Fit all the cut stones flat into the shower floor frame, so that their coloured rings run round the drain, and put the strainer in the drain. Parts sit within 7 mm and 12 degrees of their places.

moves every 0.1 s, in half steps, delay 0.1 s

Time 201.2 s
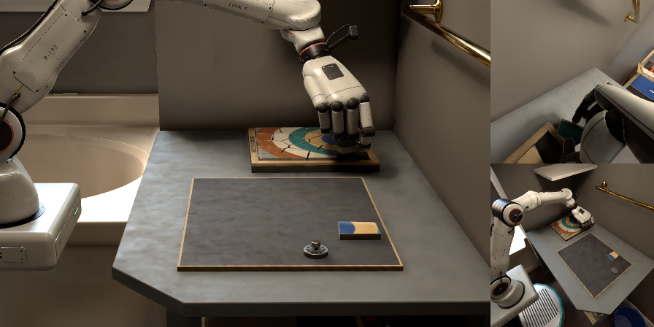C518 R558617636517598504525500403020t524537655i524594657m509564589r486561579l469560572e439535626

R508508540500546502500
R507514534500538502500
R504518523500528502500
R500520512502516502500
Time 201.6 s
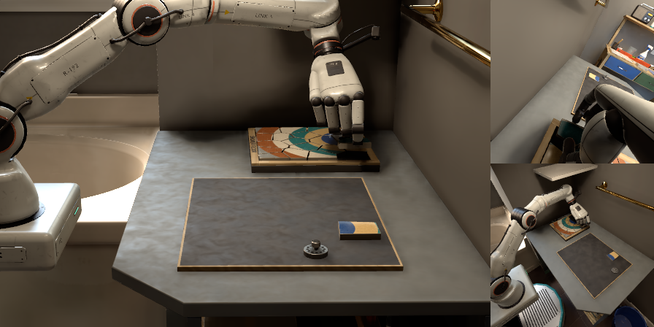C518 R560619643517598498496499400020t524537655i524594657m509564589r486561579l469560572e451553635

R497516506502508502500
hold
hold
hold
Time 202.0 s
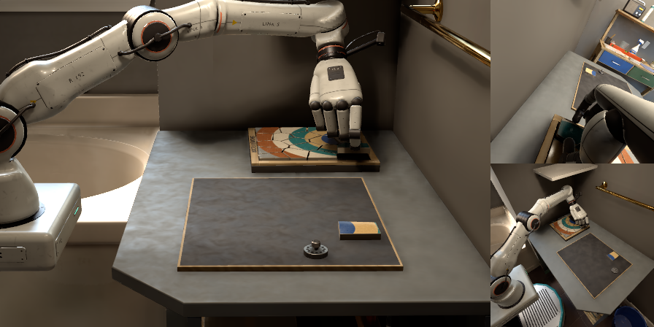C518 R560621644516599498492500400020t524537655i524594657m509564589r486561579l469560572e452557636

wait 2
R499498496
R497498493
hold
R498496498
hold
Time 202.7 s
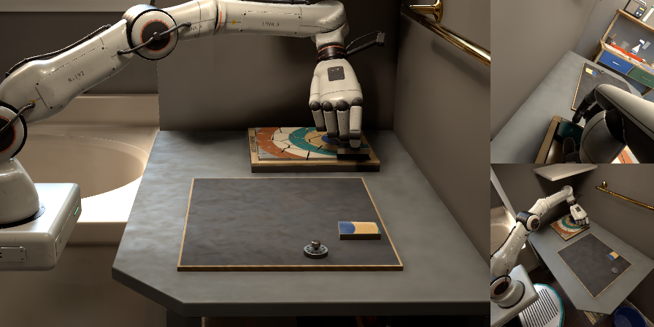C518 R560621643516599499492500400020t524537655i524594657m509564589r486561579l469560572e452557635

hold
R498502500
R498508500
R498512500
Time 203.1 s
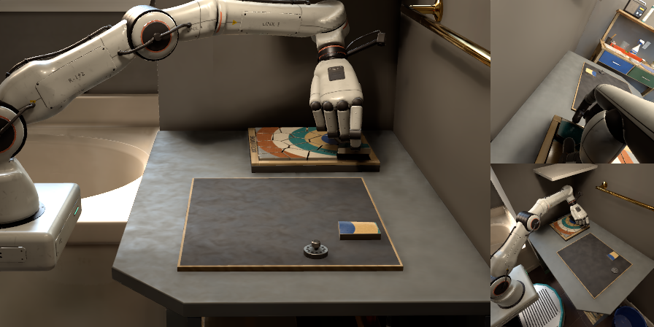C518 R560622644516599498492500400020t524537655i524594657m509564589r486561579l469560572e453557636

R498512498
R498508498
R498504498
hold
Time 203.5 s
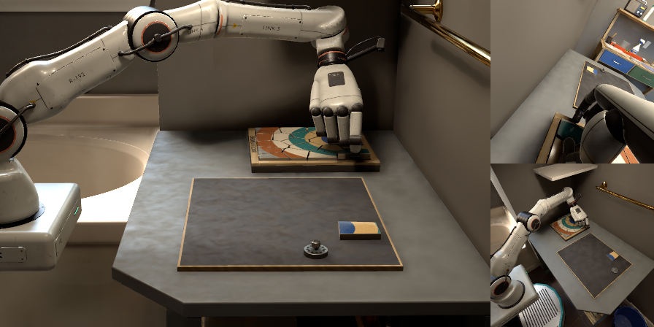C518 R560625644516599498492500400020t524537655i524594657m509564589r486561579l469560572e453557636

R498500498
hold
hold
Rt502512495i502489496
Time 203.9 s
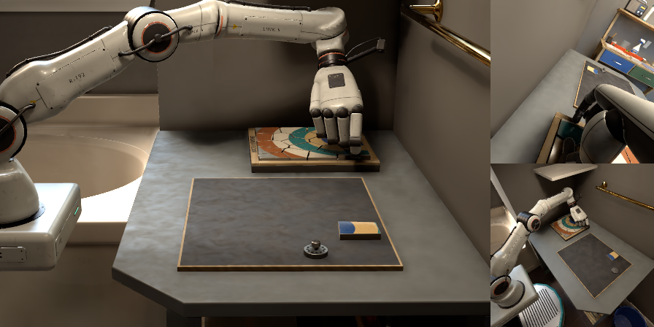C518 R560625644516599498492500400020t524537655i524594657m509564589r486561579l469560572e453558636

Rt501505499i501496499
Rt500499500i500501500
hold
hold
